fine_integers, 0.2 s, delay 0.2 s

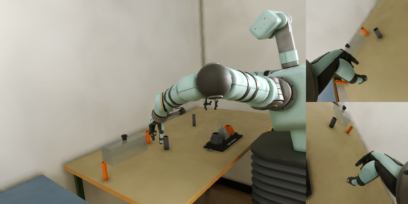R 526 -173 148, -1 0 -100, 86 51 -1, 26, tips 12 13 104, 13 66 106, 6 37 62. L 477 382 148, 0 0 -100, -97 26 0, 26, tips 12 -13 104, 13 -66 106, 5 -37 62. Base. Camera -160 1089 507, 66 -72 -20, -75 -66 -8
52563,-17256,14785,-15558,-27244,58,2591,1234,1303,10437,1274,6636,10555,568,3672,6178,47689,38228,14752,-19109,24901,-21,2583,1247,-1284,10448,1255,-6574,10552,547,-3681,6244,0,0,0

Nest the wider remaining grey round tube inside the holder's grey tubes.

54759,-7529,14837,-14648,-27778,26,2583,1269,1357,10437,1277,6645,10554,569,3658,6132,47687,38245,14741,-19103,24900,-44,2568,1251,-1239,10447,1258,-6579,10550,548,-3682,6256,26,27,2
